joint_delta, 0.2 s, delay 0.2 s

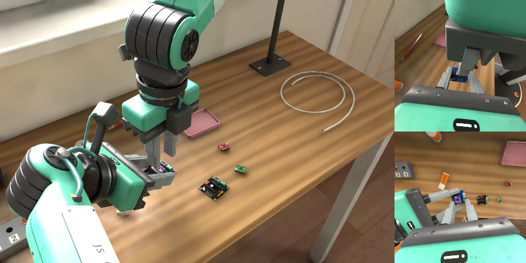R joints 101 33 -111 104 94 -71 -77, 568 -122 116, 2 3 -100, -56 -83 -4, 25. L joints 62 10 -68 68 -68 79 -79, 577 -113 83, -47 -67 -57, -82 57 0, 41. Torso joints 576. Camera 469 288 565, 8 -72 -69, -99 -14 4

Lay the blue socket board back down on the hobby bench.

R540549500548521480491500 L474452497404507515409489
